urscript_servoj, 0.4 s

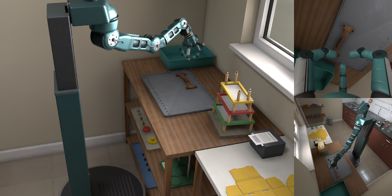R joints -34 62 45 -22 -74 -147, 630 321 176, -1 -1 -100, -100 -1 1, 35, tips 0 -26 136, 22 13 137, -22 13 136. Torso joints 618. Base. Camera -92 -1473 1056, 21 83 -52, 97 -24 0
servoj([-0.5903, 1.0824, 0.7908, -0.3782, -1.2899, -2.5652])
rq_move(194)
set_thumb([0.000, -0.026, 0.136])
set_index([0.022, 0.013, 0.137])
set_middle([-0.022, 0.013, 0.136])
set_torso([0.618])
set_base([0.000, 0.000, 0.0000])

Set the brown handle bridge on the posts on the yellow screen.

servoj([-0.6280, 1.1273, 0.6575, -0.3964, -1.2044, -2.5154])
